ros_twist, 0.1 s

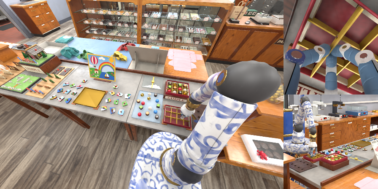R 391 -73 31, 4 -6 -100, -2 100 -6, 0, tips 0 -9 146, 6 5 145, -6 5 146. Base. Camera 12 168 714, 59 14 -80, 23 -97 0

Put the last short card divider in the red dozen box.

twist: {linear: {x: 0.001, y: 0.002, z: -0.037}, angular: {x: 0.00, y: 0.00, z: 0.00}}
gripper: {position: 0.000}
thumb: {thumb_x: 0.000, thumb_y: 0.000, thumb_z: 0.000}
index: {index_x: 0.000, index_y: 0.000, index_z: 0.000}
middle: {middle_x: 0.000, middle_y: 0.000, middle_z: 0.000}
cmd_vel: {linear: {x: 0.000, y: 0.000}, angular: {z: 0.00}}
